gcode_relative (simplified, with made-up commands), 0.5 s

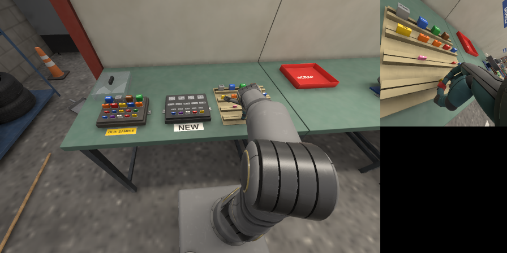R 427 -135 30, 0 0 -100, 64 -77 0, 5, tips 14 26 91, 16 50 91, 5 37 55. Base. Camera 15 152 505, 62 -5 -78, -8 -100 0

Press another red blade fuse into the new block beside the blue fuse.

G91 G1 X-17.6 Y5.1 Z0.2 A0.0 B-0.1 C21.0 S0.0
